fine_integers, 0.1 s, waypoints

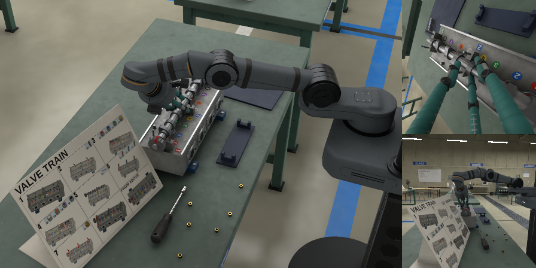R 643 45 148, -17 -62 -76, -92 38 -11, 40. Base. Camera 58 1404 1320, 27 -70 -66, -93 -36 1
64308,4500,14809,13697,-21485,6259,3980,0,0,0

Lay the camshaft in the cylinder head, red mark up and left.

64294,4675,15004,13772,-21467,6252,2853,3,-33,-2
